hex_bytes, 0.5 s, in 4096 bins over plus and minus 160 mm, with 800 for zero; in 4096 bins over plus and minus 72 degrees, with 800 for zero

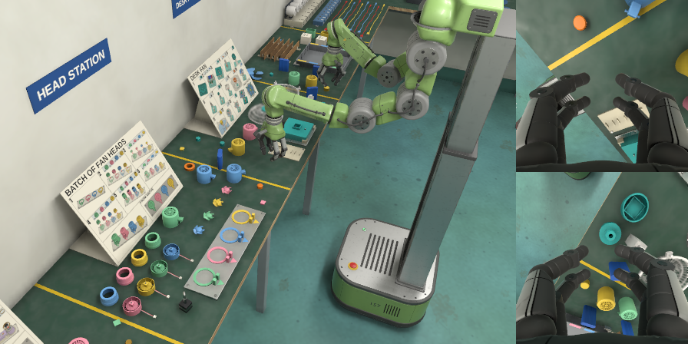R 360 1057 1937, 0 100 0, -97 0 -23, 33, tips 19 -25 147, 18 25 147, -18 25 146, -18 -25 146. L 83 1096 1429, 0 100 1, -61 -1 79, 33, tips 19 25 147, 18 -24 146, -18 -24 146, -18 24 147. Base. Camera 1197, 2 64 77, 100 -3 0

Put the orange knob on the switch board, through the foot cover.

8038047FF800800800BB8800800800800800800800800800800800800B48635A56800800800BD1800800800800800800800800800800800800800800800
